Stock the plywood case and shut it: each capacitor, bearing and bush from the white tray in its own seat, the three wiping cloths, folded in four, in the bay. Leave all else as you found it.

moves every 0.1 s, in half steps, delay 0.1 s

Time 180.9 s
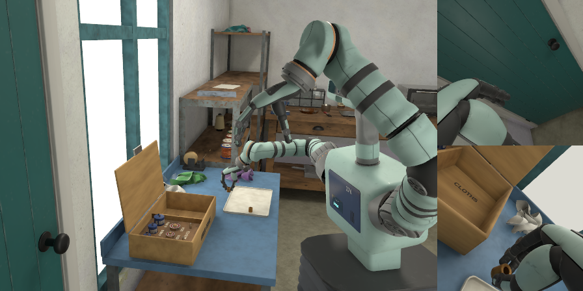C516 R515658626500600500406500533010t513526604i517550605m503549606e603614649 L525547425500600500598500519081t513510603i518411604m503410605e597552402

R454482421498472500500
R454482421498472500500
R456482421498472502500
R457486419498472502500e423440483
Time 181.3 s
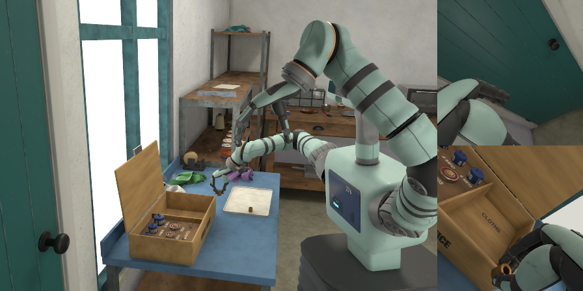C516 R504655609501600500401501513010t513526604i518549605m503549606e587603648 L525547425500600500598500519081t513510603i518411604m503410605e597552402

R461490418498472500500e425458480
R462492422498472500500e429520483
R462494420498472502500
R462498414498470500500
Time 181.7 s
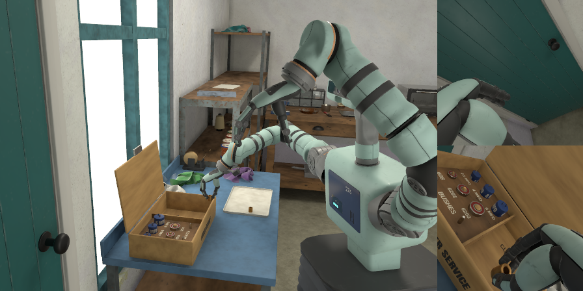C516 R495654592500600500400500492010t513526604i518549605m503549606e571605644 L525547424500600500598500519081t513510603i518411604m503410605e597552402

R464496411498470500500
R464496413500470502500
R465496415500470502500
R465496415498472500500
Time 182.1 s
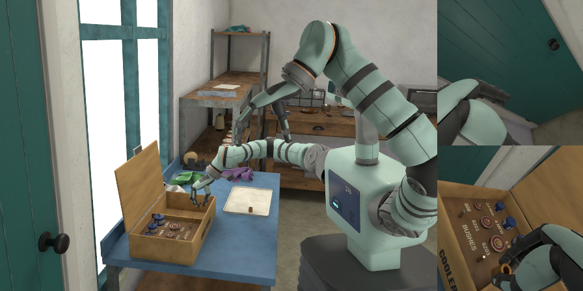C516 R487654573500600500405501470010t513526604i518549605m503549606e556618635 L525547425500600500598500519081t513510603i518411604m503410605e597552402

R465498417498474500500
R468506419498480502500
R471516424498486502500
R478528441
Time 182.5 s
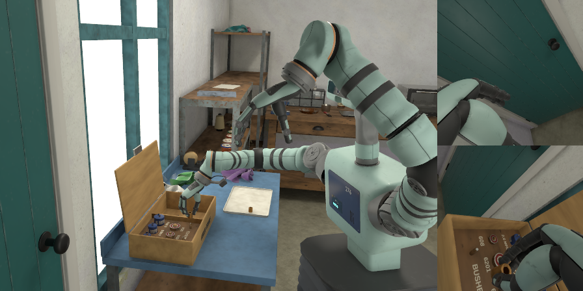C516 R479655555500600500411500454010t513526604i518549605m503549606e543626622 L525547424500600500598500519081t513510603i518411604m503410605e597552402

R488536460500498500500
R496534478
R498526492
R502514500498500502500
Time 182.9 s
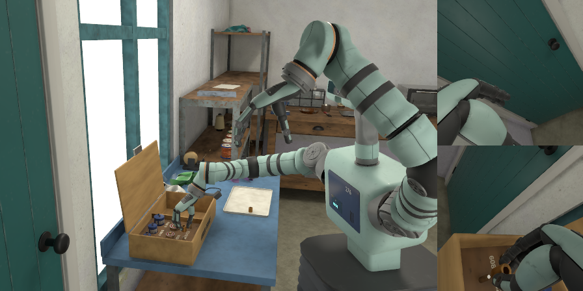C516 R476663547501600500413501452010t513526604i518549605m503549606e541631616 L525547424500600500598500519081t513510603i518411604m503410605e597552402

R502502502
hold
hold
Rt500511497m501494497
R502500500
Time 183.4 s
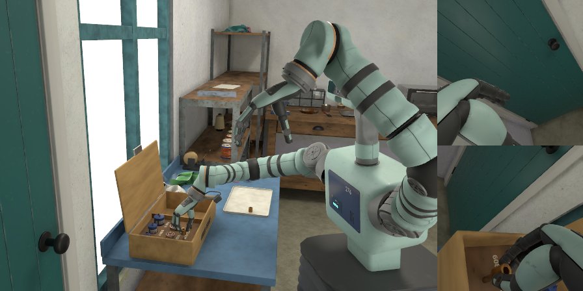C516 R476664547500600500413500451010t513526604i518549605m503549606e541631617 L525547424500600500598500519081t513510603i518411604m503410605e597552402

R500504502
R500506502500502500500
R502506502
R502506502
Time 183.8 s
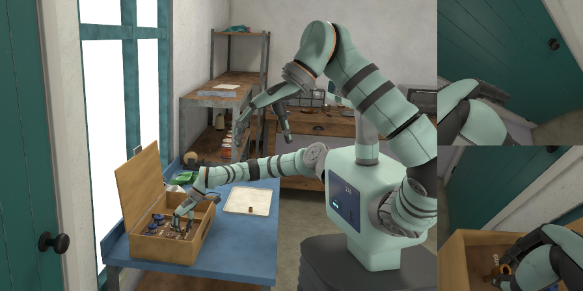C516 R476666547500600500412500452011t513525604i518549605m504548606e542632616 L525547424500600500598500519081t513510603i518411604m503410605e597552402

R502506502
R502506502
R502506500
R502506500
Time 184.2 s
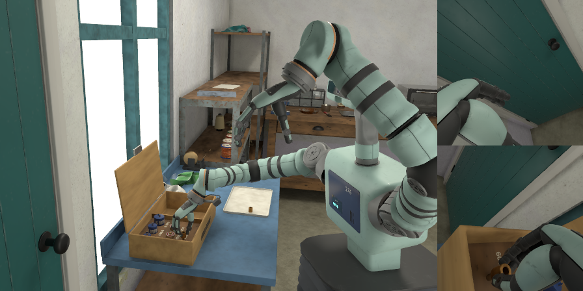C516 R476668547500600500412500452011t513525604i518549605m504548606e542633616 L525547424500600500598500519081t513510603i518411604m503410605e597552402

R502504500
R502504500
R502506500
R502506502
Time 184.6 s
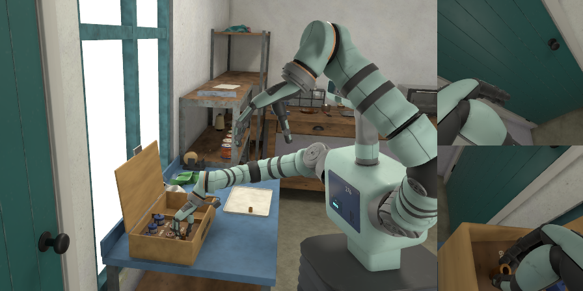C516 R476670547500600500412500452011t513525604i518549605m504548606e543634616 L525547424500600500598500519081t513510603i518411604m503410605e597552402

R502506502
R502506500
R502504500
R502502502
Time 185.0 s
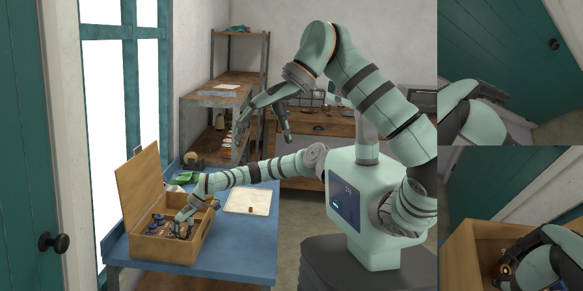C516 R476672547500600500412500452011t513525604i518549605m504548606e543635616 L525547424500600500598500519081t513510603i518411604m503410605e597552402

hold
hold
hold
hold
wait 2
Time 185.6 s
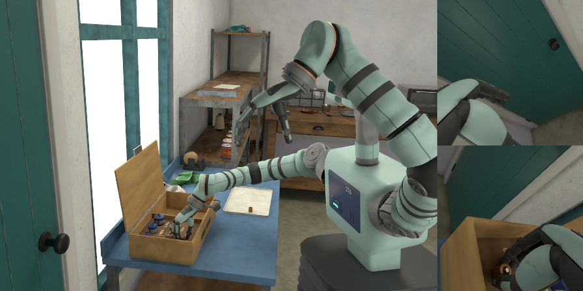C516 R476672547500600500412500452011t513525604i518549605m504548605e543635616 L525547424500600500598500519081t513510603i518411604m503410605e597552402

hold
Rt500506498i500497499m500498499
Rt500499500i500499500m500499500
Ri500501500m500501500
Rt500499500i500502500m500502500
Rt500498500i500503500m500503500
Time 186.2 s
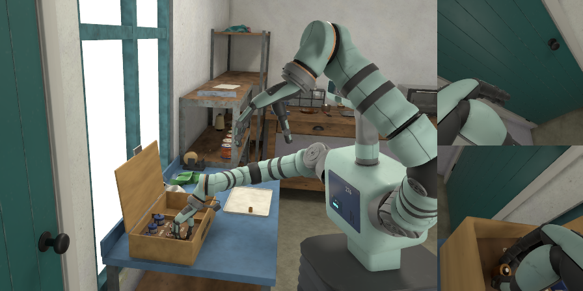C516 R476672547500600500412500452014t513523604i518550606m504550606e543635616 L525547424500600500598500519081t513510603i518411604m503410605e597552402

Rt500497500i500503500m500503500
Rt500497500i500503500m500503500
R502498500t500499500i500504500m500505500
Rt500501500
hold
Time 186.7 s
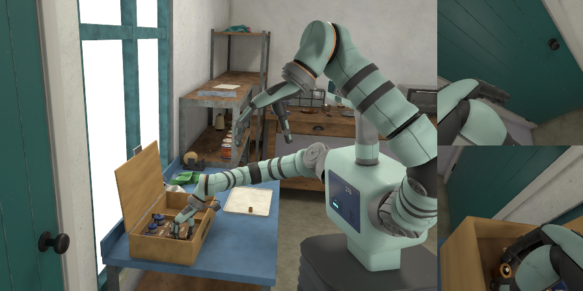C516 R476672547500600500412500452021t513521604i518555606m504554606e543636616 L525547424500600500598500519081t513510603i518411604m503410605e597552402

hold
hold
R503474504
R504450507t500499500i500502500m500501500
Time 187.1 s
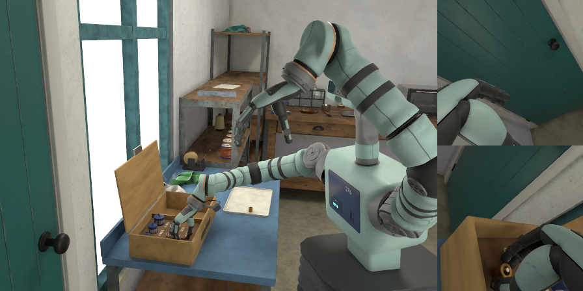C516 R476670547500600500412500452022t513522604i518556606m504556606e543635616 L525547424500600500598500519081t513510603i518411604m503410605e597552402

R510434518
R515426536502500500500t500498500m500502500e505462527
R525440554502504500500t500498500i500501500
R536462568500512500500t500498500i500502500m500502499
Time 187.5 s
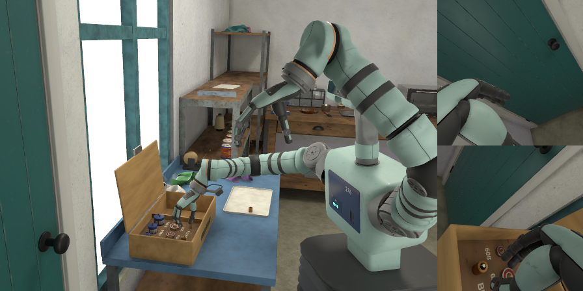C516 R479657555500600501411500453025t513521604i518558606m504558606e545626623 L525547424500600500598500519081t513510603i518411604m503410605e597552402

R542482577500518500500
R547494582500520500500t500498500m500502500
R549500584500522498500t500499500
R548500586500524498500t500499500i500501500
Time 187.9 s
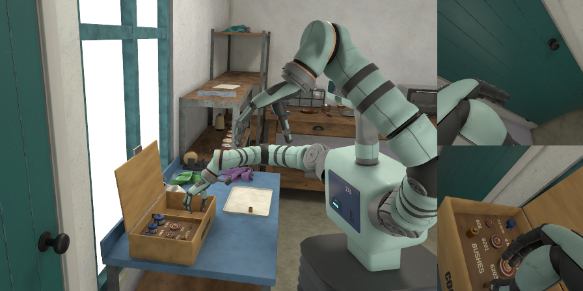C516 R489655572500600500406500467028t513519604i518560606m504560605e559618637 L525547425500600500598500519081t513510603i518411604m503410605e597552402

R548500586500524500500t500499500
R547500584502522500500i500501500m500501500e572430535
R546500579502522498500t500499500e566420524 Le498500500
R543500573500520498500e562426514
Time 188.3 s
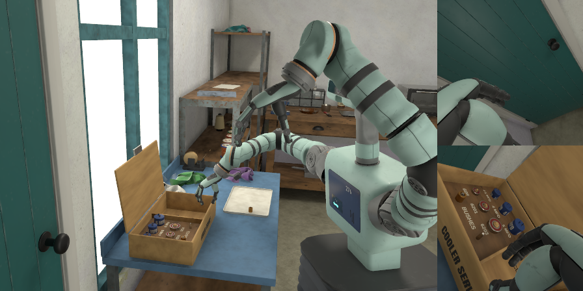C516 R498655591500600500401500484030t512518604i518561606m504561606e575601645 L525547425500600500598500519081t513510603i518411604m503410605e597552402

R544504569500518500500t500499500i500501500m500501500e568482515
R549504574502520500500e582544521
R557508581502522500500e589564519 Le500498500
R564512577502520500500
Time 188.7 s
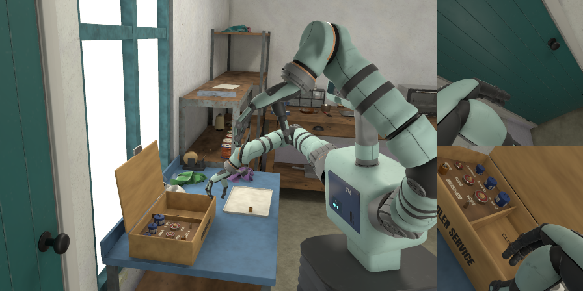C516 R508657607499600500400499499031t512518604i518562606m504562606e593606649 L525547424500600500598500519081t513510603i518411604m503410605e597552402

R569518572502520498500
R570520568502520498500
R570522566502518500500
R570524564502518500500
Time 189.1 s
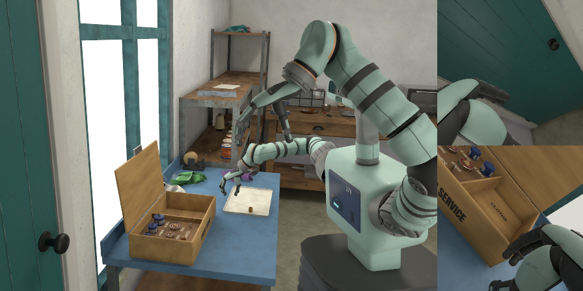C516 R522661622499600500401499512031t512518604i518562606m504562606e614616648 L525547425500600500598500519081t513510603i518411604m503410605e597552402

R571526559500516498500
R568530556500516498500
R561538539502512500500
R548546517502506500500
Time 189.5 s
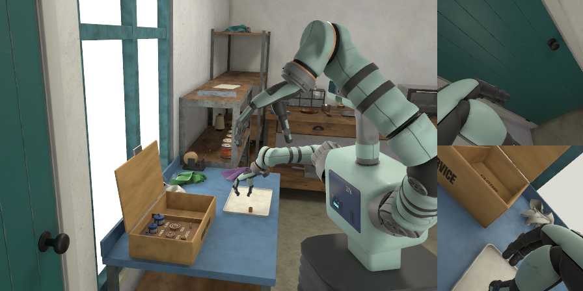C516 R536668634500600500403500523031t512518604i518562606m504562606e632621642 L526547425500600500598500519081t513510603i518411604m503410605e597552402

R535544503
R526534499
R516520497
hold
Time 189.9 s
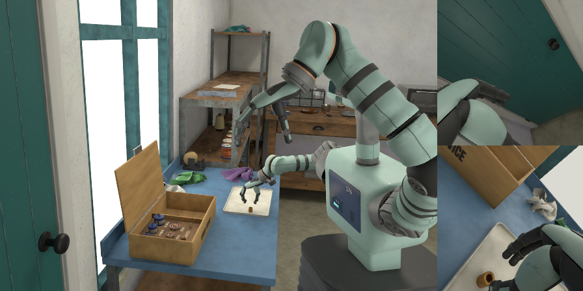C516 R542676634500600501403500524031t512518604i518562606m504562606e638626638 L525547425500600500598500519081t513510603i518411604m503410605e597552402

hold
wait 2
R502502500
R502508500
R502514500
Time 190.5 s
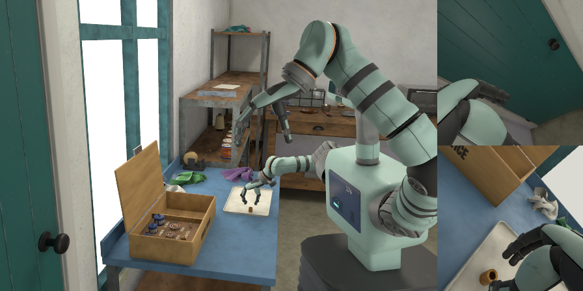C516 R542677634500600501403500524031t512518604i518562606m504562606e638627638 L525547425500600500598500519081t513510603i518411604m503410605e597552402

R502518500498502500500
R502520498
R502518498
R502512500
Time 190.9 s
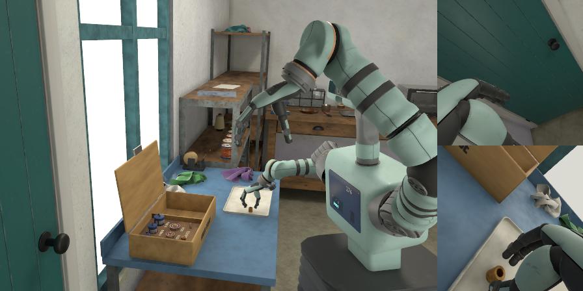C516 R542682634500600500403500525031t512518604i518562606m504562606e638630637 L525547425500600500598500519081t513510603i518411604m503410605e597552402

R502506500
hold
R502498500
hold
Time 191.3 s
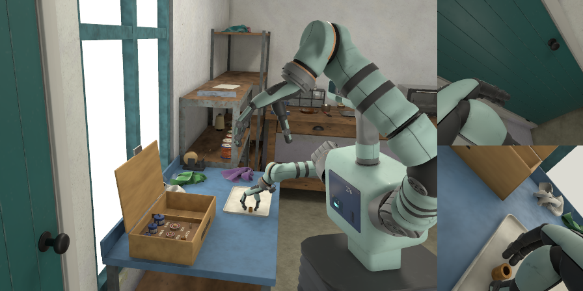C516 R542684634500600500403500525031t512518604i518562606m504562606e638631637 L525547425500600500598500519081t513510603i518411604m503410605e597552402

hold
Rt500505500i500494500m500494500
hold
Ri500494500m500494500
Rt500504500i500493500m500494500
Rt500504500i500494500m500494500
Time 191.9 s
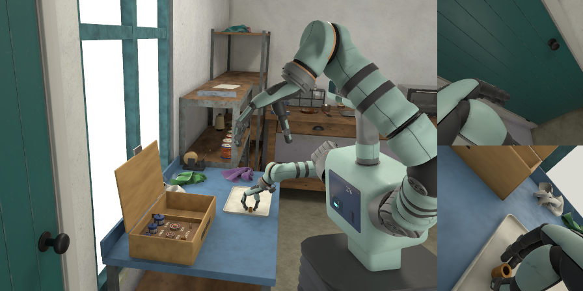C516 R542683634500600500403500525020t512522604i518555606m504555606e638631637 L525547425500600500598500519081t513510603i518411604m503410605e597552402

Ri500493499m500494499
Rt500504500i500493499m500494499
Rt500499500i500498500m500494500
Rt501504499i500498499m500500499
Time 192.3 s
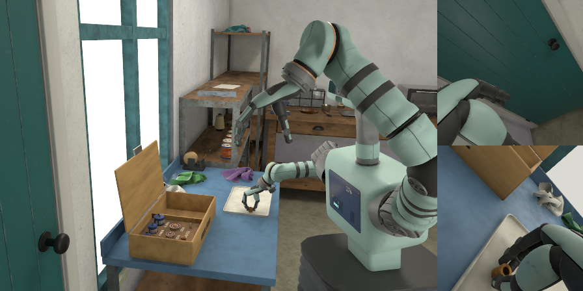C516 R542683634500600500403500525013t512524605i518549606m504549606e638631637 L525547425500600500598500519081t513510603i518411604m503410605e597552402

Rt501509497i499496498m500499499
Rt501513496i499494497m500499498
Rt501510497i499495498
Ri500494498m500497499
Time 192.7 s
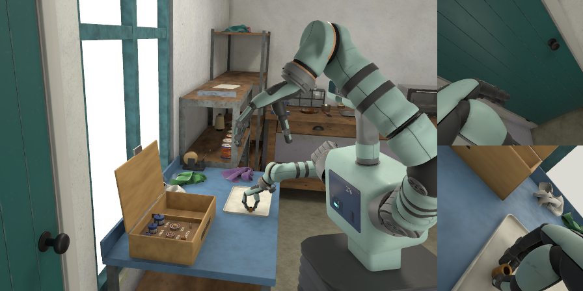C516 R542684634500600500403500525011t513526604i518549605m504550605e638631637 L525547425500600500598500519081t513510603i518411604m503410605e597552402

Rt501508498
hold
Rt501509498
hold
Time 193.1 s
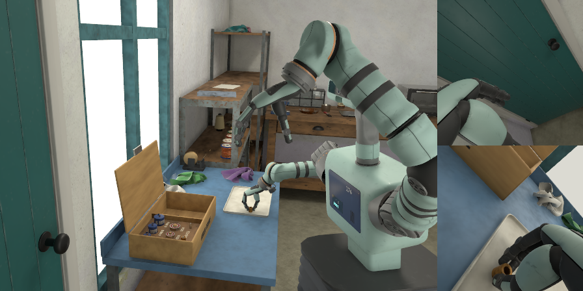C516 R542684634500600500403500525011t513526604i518549605m503550605e638631637 L525547425500600500598500519081t513510603i518411604m503410605e597552402

R500486500i499493498m500496498
R498468500t501510497
R489448498
R475432497
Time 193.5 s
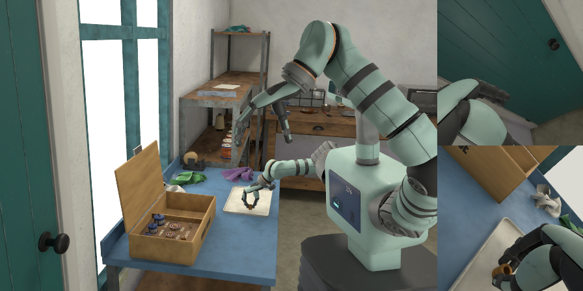C516 R541677634500600500403500525011t513526604i518549605m503549605e636627639 L525547425500600500598500519081t513510603i518411604m503410605e597552402

R462428495500498500500
R451432491500496500500
R445444480500492502500t501511497i499492497
R444456464500486502500e433480523
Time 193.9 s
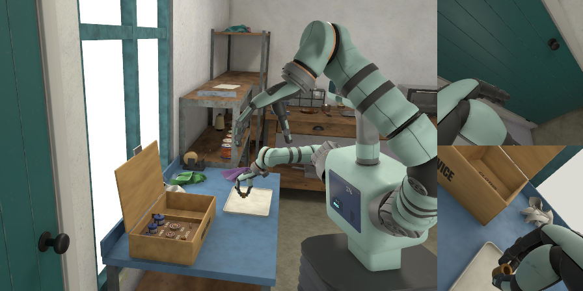C516 R530664631500600500402500522010t513526604i518549605m503549605e625618646 L525547425500600500598500519081t513510603i518411604m503410605e597552402

R443466450500478500500e427482521
R444474442500474500500
R445478438500474502500
R444478436500472502500
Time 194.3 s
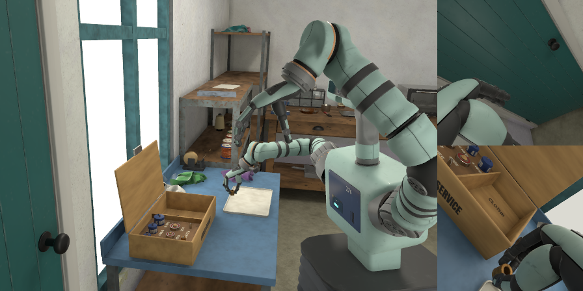C516 R518658619500600500400500504010t513526604i518549605m503549605e608613649 L525547425500600500598500519081t513510603i518411604m503410605e597552402

R442478436500472500500
R442478436498472500500
R444482434498472502500
R446488431498474502500
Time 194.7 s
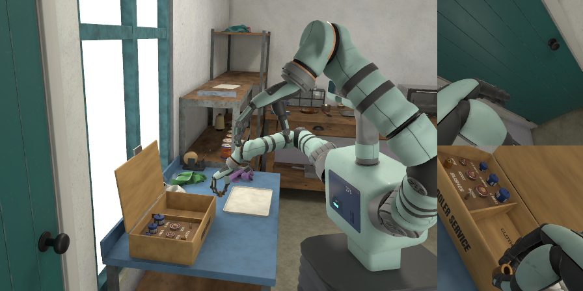C516 R505655605500600501402500483010t513526604i518549605m503549605e589602649 L525547425500600500598500519081t513510603i518411604m503410605e597552402

R452492434498476500500e415416472
R462492451498482502500e436462478
R466492460498484502500
R464496452498482500500
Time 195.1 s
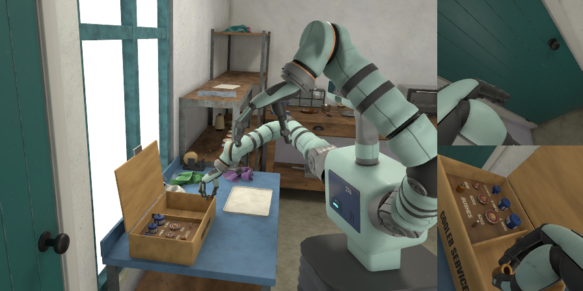C516 R495654593500600500405500468010t513526604i518549605m503549605e575596645 L525547424500600500598500519081t513510603i518411604m503410605e597552402

R455498440498478500500
R452502432500478502500t500511496
R455510427500482502500
R463518436500488502500
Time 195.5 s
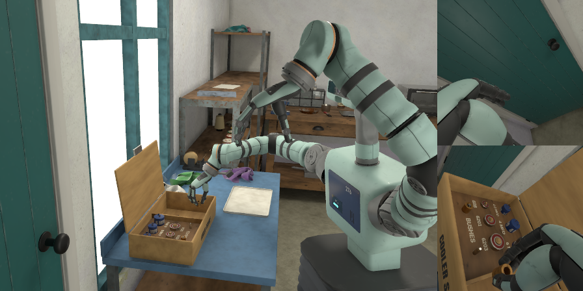C516 R485655579500600500411500454010t512526604i518549605m503549605e561614639 L525547425500600500598500519081t513510603i518411604m503410605e597552402

R478530451
R490534469
R497530486
R501520496498500500500
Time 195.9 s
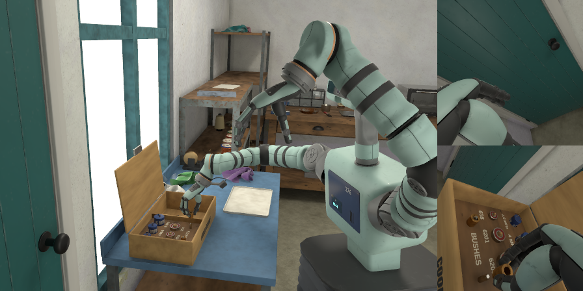C516 R481663571500600500412500452010t512526604i518549605m503550605e555622633 L525547424500600500598500519081t513510603i518411604m503410605e597552402

R502508500
hold
hold
R502496500
hold
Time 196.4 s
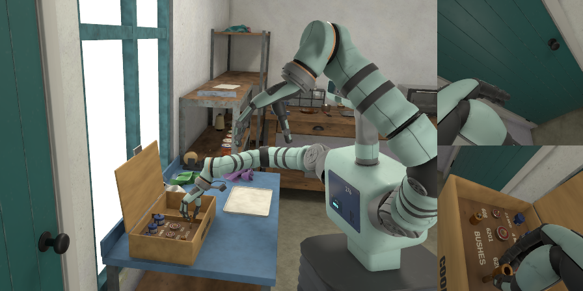C516 R481664571500600500412500452010t512526604i518549605m503550605e555623633 L525547424500600500598500519081t513510603i518411604m503410605e597552402

hold
R502500500
R502504500
R502506500
R502506500
R502506500
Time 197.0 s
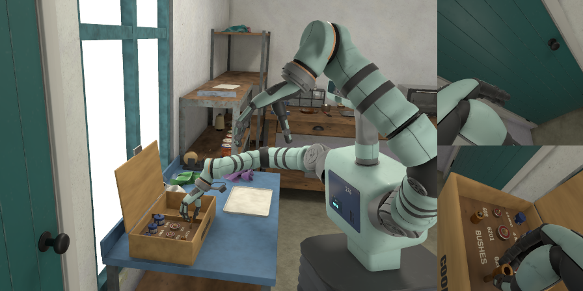C516 R481666571500600500412500452010t512526604i518549605m503550605e556624633 L525547424500600500598500519081t513510603i518411604m503410605e597552402

R502506502
R502506502
R502506500
R504506499
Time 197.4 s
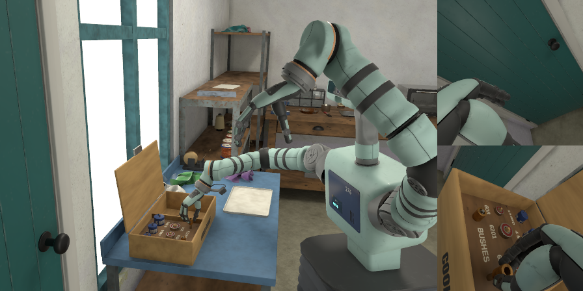C516 R481668571500600500412500452010t512526604i518549605m503550605e556625633 L525547424500600500598500519081t513510603i518411604m503410605e597552402

R502504500
R502504500
R502506500
R502506500
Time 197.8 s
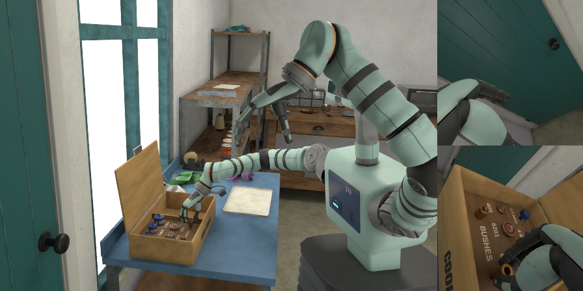C516 R481670571500600500412500452010t512526604i518549605m503550605e556626633 L525547424500600500598500519081t513510603i518411604m503410605e597552402

R502504500
R502504500
R502506500
R502502500502500500500
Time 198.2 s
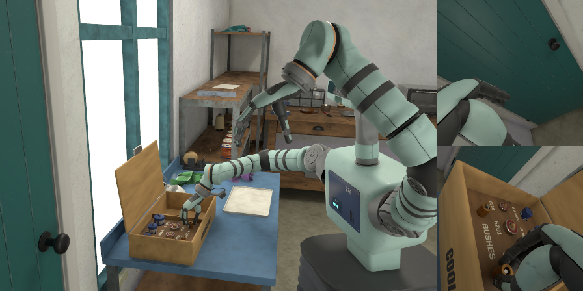C516 R481672571500600500412500452010t512526604i518549605m503550605e556627632 L525547424500600500598500519081t513510603i518411604m503410605e597552402

hold
Rt502511497
hold
hold
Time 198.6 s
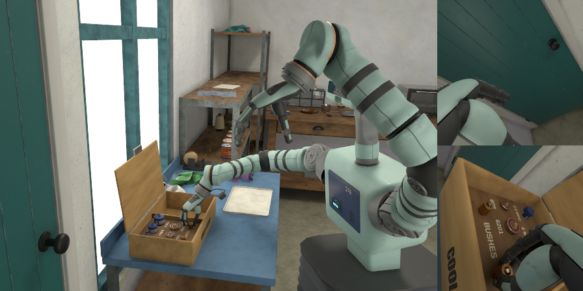C516 R481672571500600501412500452010t512526604i518549605m503550605e556627632 L525547424500600500598500519081t513510603i518411604m503410605e597552402

hold
R504498501t501506499i500496499m500498499
Rt500501500i500499500m500499500
Rt500499500i500501500m500501500
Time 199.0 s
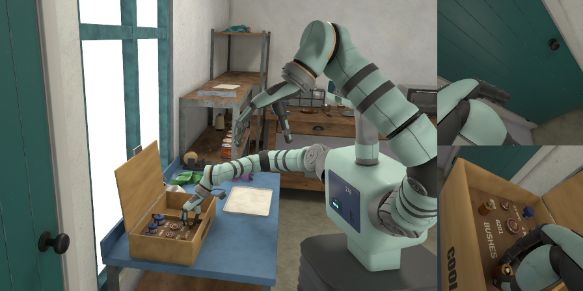C516 R481672571500600500412500452011t512526604i518549605m503550605e556627632 L525547424500600500598500519081t513510603i518411604m503410605e597552402

Rt500499500i500501500m500502500
Rt500498500i500502500m500503500
Rt500497500i500503500m500503500
Ri500503500m500503500
Rt500499500i500503500m500503500
Ri500504500m500503500
hold
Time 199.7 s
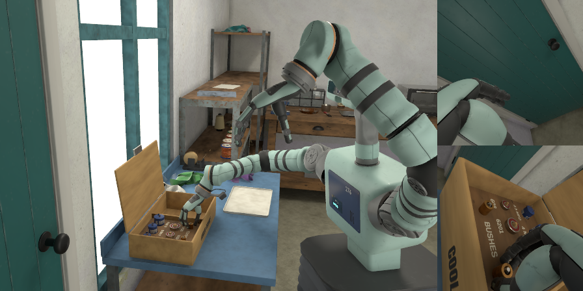C516 R481672572500600501412500452020t512522604i518554606m503555605e556627632 L525547424500600500598500519081t513510603i518411604m503410605e597552402

Rt501500500
hold
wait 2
R500474498
R500450498t500499501i500501500m500501500
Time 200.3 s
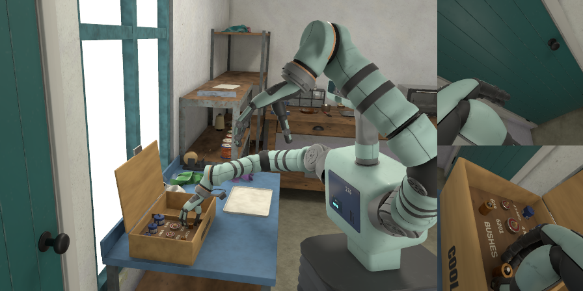C516 R481672571500600501412501452022t513522604i518557606m503557605e556626632 L525547424500600500598500519081t513510603i518411604m503410605e597552402

R503428493498500502500
R504412487498502502500t500497500i500503500m500503500
R504406479500504500500t500497500i500503500m500504500
R503408473500506500500t500499500i500501500m500502500
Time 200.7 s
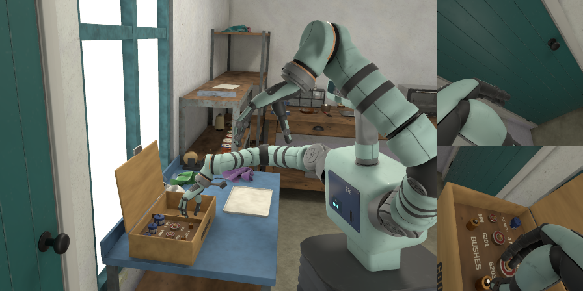C516 R481655569499600500412499453025t513520605i518558606m503558605e553617633 L525547425500600500598500519081t513510603i518411604m503410605e597552402

R504408471500506500500t500496500i500504500m500504500
R504408471500506500500t500498500i500502500m500501500
R504408471500506500500t500494500i500506500m500506500
R506408470500506500500t500499500i500501500m501501500
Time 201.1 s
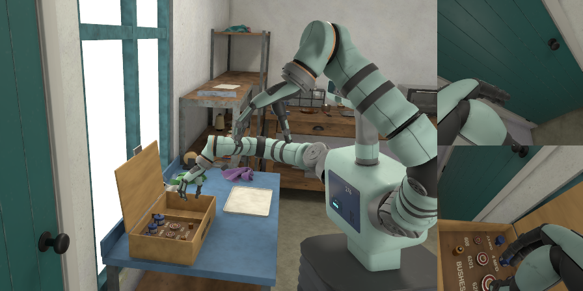C516 R482636563499600500410499457032t512517605i518562606m503562605e547608629 L525547424500600500598500519081t513510603i518411604m503410605e597552402

R506406470500506500500t500494500i500506500m501506500
R504408471498506500500t500499500i500501500m500501500
R505418473498506500500t500493500i500506500m500506500
R506430476500506500500t500498500i500501500m500501500
